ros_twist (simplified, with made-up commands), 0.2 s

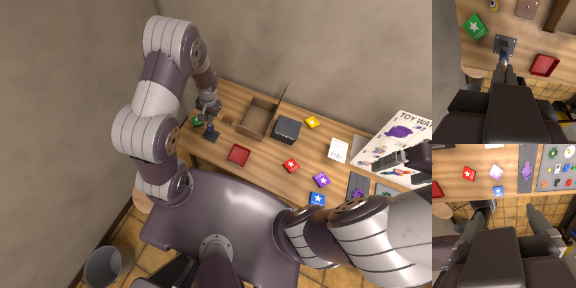R 307 -409 1152, 0 0 -100, 0 -100 0, 94. L 404 204 970, 0 0 -100, -9 -100 0, 10. Base. Head 20 64. Camera -1 21 1631, 40 15 -90, 35 -94 0

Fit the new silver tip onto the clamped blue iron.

right_twist: {linear: {x: 0.000, y: 0.000, z: 0.000}, angular: {x: 0.00, y: 0.00, z: 0.00}}
right_gripper: {position: 0.094}
left_twist: {linear: {x: 0.000, y: 0.000, z: -0.025}, angular: {x: 0.00, y: 0.00, z: 0.00}}
left_gripper: {position: 0.000}
cmd_vel: {linear: {x: 0.000, y: 0.000}, angular: {z: 0.00}}
head: {pan: 0.00, tilt: 0.00}
